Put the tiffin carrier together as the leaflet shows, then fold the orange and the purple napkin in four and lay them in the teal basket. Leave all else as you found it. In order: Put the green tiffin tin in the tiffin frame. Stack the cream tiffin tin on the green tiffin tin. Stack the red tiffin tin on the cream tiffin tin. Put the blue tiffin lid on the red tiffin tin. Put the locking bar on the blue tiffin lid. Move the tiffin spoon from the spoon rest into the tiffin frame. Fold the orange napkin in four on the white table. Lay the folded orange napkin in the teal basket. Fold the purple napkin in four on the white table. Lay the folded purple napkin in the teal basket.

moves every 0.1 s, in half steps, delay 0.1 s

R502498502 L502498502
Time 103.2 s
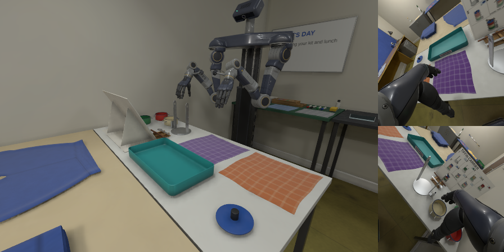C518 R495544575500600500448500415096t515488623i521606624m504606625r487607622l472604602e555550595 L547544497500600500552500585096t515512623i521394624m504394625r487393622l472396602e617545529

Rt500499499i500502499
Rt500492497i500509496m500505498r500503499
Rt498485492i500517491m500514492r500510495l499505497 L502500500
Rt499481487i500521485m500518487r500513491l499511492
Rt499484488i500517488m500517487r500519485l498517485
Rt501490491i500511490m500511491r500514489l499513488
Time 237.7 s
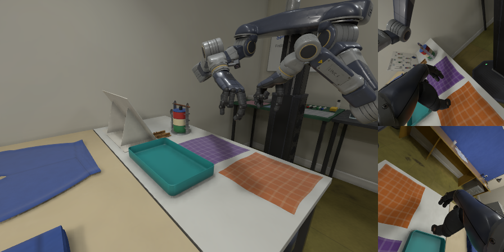C518 R539531390492600496553500415058t515510625i523583625m506583625r490540566l478539560e521499488 L583531422500600500553500415058t515490624i524417625m507417625r490460566l479461560e655525390

B488520539
B491515528
B494509518
B498504508
hold
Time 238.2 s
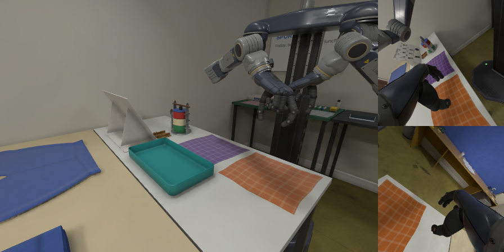C518 R564532375493600495564500423058t515510625i523583625m506583625r490540566l478539560e533499470 L604532413500600500564500423058t515490624i524417625m507417625r490460566l479461560e679525391

hold
L500500502
hold
hold
hold
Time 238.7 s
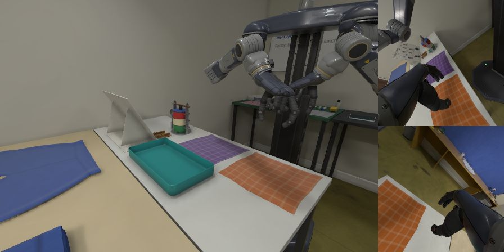C518 R564532375493600494564500423058t515510625i523583625m506583625r490540566l478539560e533499469 L604532412500600500564500423058t515490624i524417625m507417625r490460566l479461560e680525391

hold
hold
R499514504 L498514502
R499530504 L499532504
R497556505 L497556505
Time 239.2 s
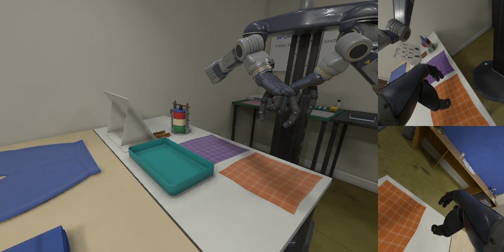C518 R564533375493600494564500423058t515510625i523583625m506583625r490540566l478539560e534500470 L604533412500600500564500423058t515490624i524417625m507417625r490460566l479461560e680525392

R495576505 L495576505
R493592507 L493590505
R491596507e516536516 L491596505e516524552
R491600507e518532512 L493598505
R491598505500502500500e522532509 L492598503498502500500
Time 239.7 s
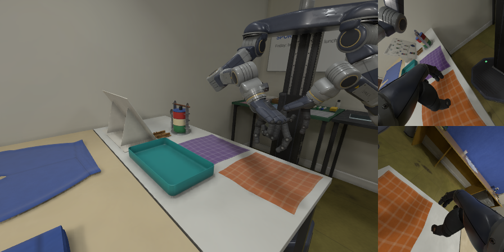C518 R562554376493600495564500423058t515510625i523583625m506583625r490540566l478539560e537509473 L602554413500600501564500423058t515490624i524417625m507417625r490460566l479461560e684533406

R495594507e525528504 L493594505
R495584507e524524501 L495584505
R495562505e518516499 L497562505
R497538505 L498538502
R498516502 L498516502
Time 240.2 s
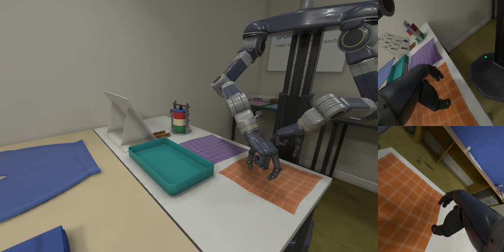C518 R560578377494600495563500423058t515510625i523583625m506583625r490540566l478539560e543516474 L600578414501600500563500423058t515490624i524417625m507417625r490460566l479461560e686536415

R500504502 L500504502
hold
hold
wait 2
R500506502 L500508502
R500516502 L500516502
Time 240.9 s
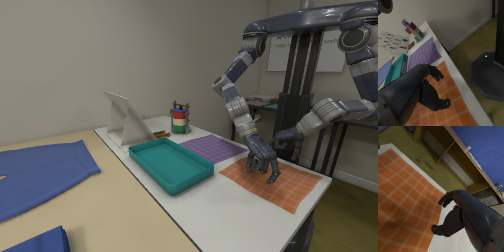C518 R560581377493600495563500423058t515510625i523583625m506583625r490540566l478539560e544517474 L600581414500600500563500423058t515490624i524417625m507417625r490460566l479461560e686536415

R501528504 L500528502500502500500
R501536504500502500500 L500536502
R500536502 L500536502
R500530502 L502530502
R500520502 L500520502
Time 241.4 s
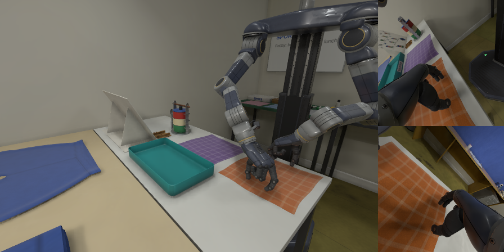C518 R560589377494600495563500422058t515510625i523583625m506583625r490540566l478539560e547519473 L600589414500600500563500422058t515490624i524417625m507417625r490460566l479461560e685537416

R500512502 L500512502
R501506504i500501500
L502504500500500500500i500499500
Ri501501500
hold
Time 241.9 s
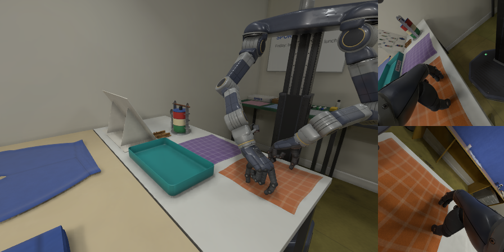C518 R560591377494600494563499422058t515510625i523582625m506583625r490540566l478539560e548519472 L600591414500600500563501422057t515490624i524418625m506417625r490460566l479461560e685537417

Rt500504500i501496500m500496500 Lt500495500i500504500m500504500
R501506504i500495500m500495500 Li500505500m500505500
R501508504t500505500m500495500 L500506502t500495500i500505500
Rt500505500i500495500m500495500 Lt500495500i500505500m500505500
Ri500495500m500495500 L502506500i500505500m500505500
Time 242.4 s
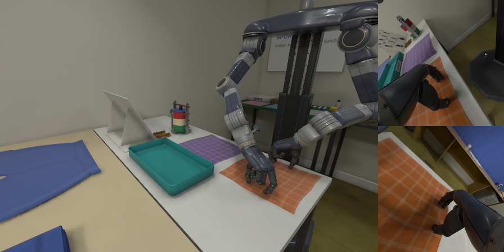C518 R560591377494600494562499422051t514513625i524580625m506578625r490540566l478539560e548519472 L600591414500600500563500422051t515487624i524421625m506422625r490460566l479461560e685537417

Rt501504500m500495500 Lt500495500i500505500m500505500
Rt501505500i500495500m500495500 Li500505500m500505500
Rm500495500 Lt501495500i500505500m500505500
Rt500505500i500496500m500495500 Li500505500m500505500
Rt500505500i500496500m500495500 Lt501495500i500504500m500505500
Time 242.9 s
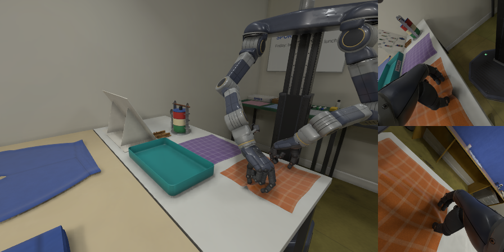C518 R560591377494600494562499422041t515517625i524576625m506570625r490540566l478539560e549519472 L600591414500600500563500422040t515484624i524428625m506430625r490460566l479461560e685537417

Rt500506500i500496500m500495500 Lt500495500i500504500m500505500
Rt501506500i500496500m500495500 Lt500495500i500504500m500505500
Rt501506499i500496500m500495500 Lt500494500i500504500m500505500
Rt501507499i500496500m500495500 Li500504500m500505500
Ri500496500m500495500 Lt501494500i500504500m500505500
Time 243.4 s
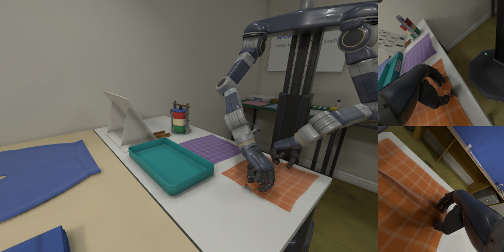C518 R560591377494600494563499422029t515523624i524571625m506562625r490540566l478539560e548519472 L600591414500600500563500422029t514480625i524435625m506437625r490460566l479461560e685537417

R499506506t500504500m500495500 L500504502t501494500i500504500m500505500
Rt500503500i500496500m500495500 Lt500493500i500504500m500505500
R499508506t500503501m500495500 L500506502t500493500i500504501m500505500
Rt500504501i500497501m500495500 Lt500493500i500504501m500505500
Rt500505500i500497501m500495500 Lt500493500i500505500m500505500
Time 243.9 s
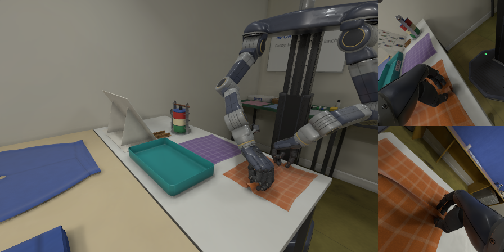C518 R560591377494600494562499422017t515528625i524567625m506554626r490540566l478539560e548519472 L600591414500600500563500422015t514473625i524441626m507445625r490460566l479461560e685537417

R501510504t500506500i500495500m500495500 Lt501493500i500506500m500506500
Rt500507500i500494500m500495500 Lt501492500i500506500m500506500
Rt500506500i500494500 Lt500492499i500507499
Rt500507499i500495500 Lt500491499i500507498
Rt500508499i500494500 L500506502t502480493i497510496m499509495r500500499l500500499
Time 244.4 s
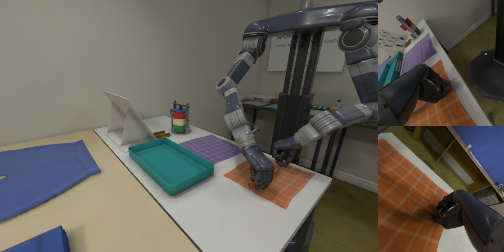C518 R560591377494600494562499422004t515535625i524560626m506548626r490540566l478539560e549519472 L600591414500600500563500422000t514466625i524450626m507452626r490460566l479461560e685537417

R499510506t500508499i500494500 Lt505465484i495515493m497516490r500500497l500500497
Rt500508499i500494500 Lt507453472i492521489m495522485l501500497
Rt500503499i500494500 Lt507454472i493522488r500500497
Ri500493499 Lr500500497l501499497
R499508506t500514496i499495498m500493496r500500499l501500499 Lm496521485
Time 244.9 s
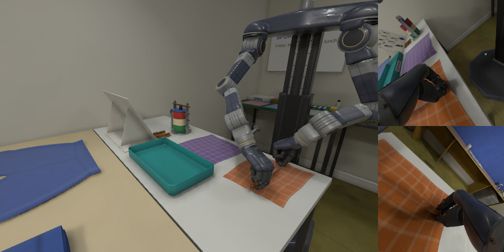C518 R560591377494600494563500422000t515536626i524552626m506549627r490540566l478539560e548519472 L600591414500600500563500422000t514463624i524452625m507453626r490460562l479461557e685537417

R499508506t503531487i496488494m498486491r500500497l501500497 Lt508456473r500500497l500500498
Rt506545475i494482490m497479485 L502506500r500500497l500500498
Rt507550470i493479488m495476483r500500497l501500497 Lt507463477l500500498
Rr500500497l501500497 Li493518490r500499498l500499498
R501508504t507548471r500500497
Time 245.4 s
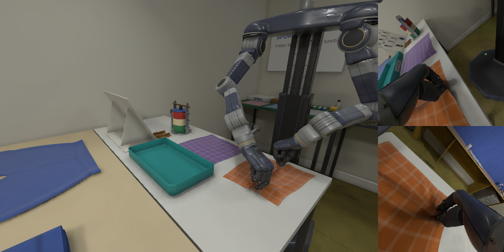C518 R560591377494600495562500422000t515538625i524550625m507549626r490540563l479539556e548519472 L600592414500600500563500422000t515455622i523455624m506456624r490460558l479460553e685537417

Rr500500497l500500498 Lr499499499l500499499
Rr500501497l500500498 Lr499499499l500499499
Rl500501498
R501504504r500501498l500501498 L500500502r500499499
R501498504r500501498 L500492502r500498499
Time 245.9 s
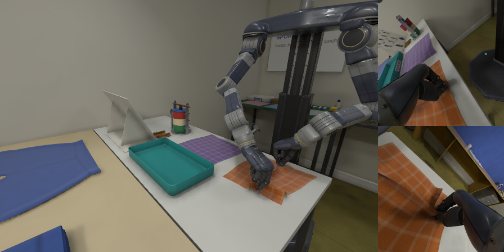C518 R560591377493600495562500422000t515538625i524550625m507549626r490540558l479540553e548519472 L600592414500600500563500422000t515455622i523455624m506456624r490458556l478459551e685537417

R501486504l500501499 L500480502
R501470504r500501499 L502468500m497518487
R500466502i493479489l500501499 L502468502
R500474502r499501499l500501499 L501474504
R502484502r499501499 L501484504
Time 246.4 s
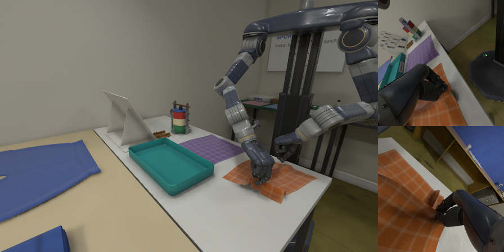C518 R559586377493600495563500422000t515539625i524550625m507549626r490542557l478541551e546519474 L600586414500600500563500422000t515455622i523454624m506456624r490457556l478459551e686537416

R500492502i493479488r500501499
Lt503482492i497507496m499505495r500501501l500500501
Rr500501500 Lt502486494i497505497m499504496r500500499l500499499
Lt502484492i498506497r500499498l500499498
Lt502486493i498507497m500505497
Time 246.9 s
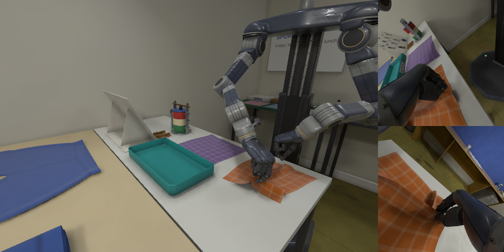C518 R560584377494600495563500422000t515539625i524549625m507549626r490543556l478542551e546519474 L600584414500600500563500422000t514453622i523452625m504454624r490457556l478458551e685537415

R502492502 L504492499t501495497i499503499m501501499r500499498l500499498
R502480502 L505482495t499505501i500499501m502497502r499499498
R506462497 L510466488t499506501i500499501r500500501l500501501
R513446490498500500500 L517450479r500501504l501502504
R523438478496500499500 L526442468498500498500m500498501r500502505l501502504
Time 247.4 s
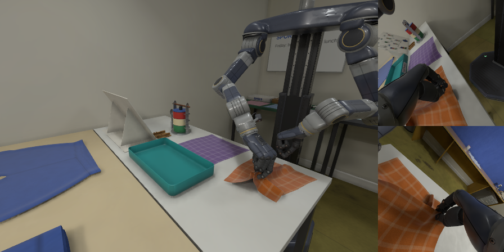C518 R560579377494600494563500422000t515539625i524549625m507549626r490543556l478542551e545518474 L601579412500600500563500422000t515455622i525450626m505452625r490456554l478458549e686536414

R532438467495500497500i493480489e496474470 L533440461t499503500r500502504l501501504
R540438456495500495500 L540440454498500498500m499497501
R543440449495500495500 L545440447497500496500r500500502
R543448449493500493500 L543446449497500496500r500500501
R540456456491500493500 L540454454495500497500
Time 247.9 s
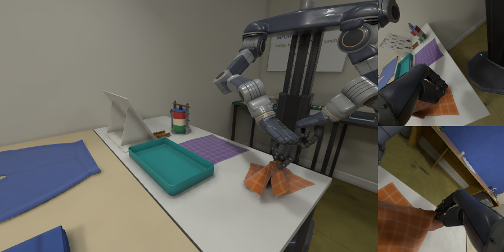C518 R570562365497599490563494422000t515539625i524549625m507549626r490543556l478542551e545511466 L611562398502600498563497422000t514458621i524451625m504450626r490458560l478459554e691531407

R528478472491500493500 L530478467495500495500
R514504488489500494500 L516504484495500495500
R499528504489500492500 L500526502493500495500m501501499
R484544518486500490500 L488542516493500495500
R472548532484500490500 L478548531493500495500
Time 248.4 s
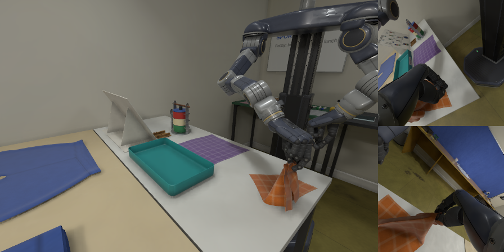C518 R575562359505598481562482423000t515539625i524549625m507549626r490543556l478542551e549512463 L616562393506600493563491423000t514459622i524452625m505450625r490459560l478459554e693528403

R466546545484500488500 L468546543493500495500t501499501i500499500m500501500
R460542556484500486500e499546565 L459542554491502493500
R456540561484500486500 L454540559491500493500
R454540561484500488500 L452538559491500495500
R454540559486500488500 L454538559493500495500m500502499
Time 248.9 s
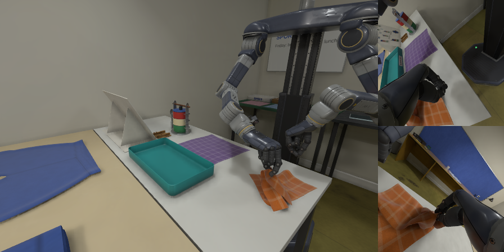C518 R565574372516593466558464427000t515539625i524549625m507549626r490543556l478542551e550525480 L606574405512598486562482423000t514459623i524453625m505450626r490459560l478459554e687533407

R456538557489500492500 L458536559493500495500
R458536557491498493500 L458534557
R457534555493498493500 L457532555496500499500
R459530552495500495500 L459530552496500499500
R464524546495500497500 L464526546
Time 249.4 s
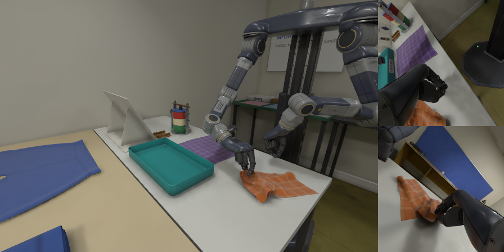C518 R552584387523587457555452432000t515539625i524549625m507549626r490543556l478542551e554532491 L594584420516597481560475424000t514459623i524453625m505450626r490459560l478459554e676536409

R471518539 L471520539498500500500
R480512527500500498500 L480512529m501502499
R488508518e490496503 L488506518
R495504509 L495502507
hold
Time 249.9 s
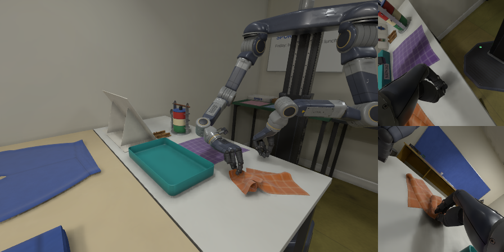C518 R546589395525586456554450432000t515539625i524549625m507549626r490543556l478542551e553532495 L588588428517596480560474425000t514459623i524453625m506450626r490459560l478459554e669537410

hold
L502498502
hold
hold
R502498500
hold
hold
Lt501499499i501498501
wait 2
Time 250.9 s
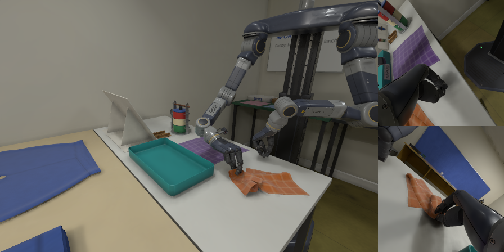C518 R546589395525586456554450432000t515539625i524549625m507549626r490543556l478542551e553532495 L588588428516597480560474425000t514459622i524452625m506450626r490459560l478459554e669537410

hold
R502498502
hold
Lt500499500i500501500
hold
Li499501500
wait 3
R502494498501500506500 L504494499t500501500i500498500m500500499r500500501l501501501
R503486493503504510500 L506488499502500502500t499512502i503487502m500487501r500500502l500500502
R505476489506508515500 L506482499505498503500t499526502i502472502m500475501r500500503l500500502
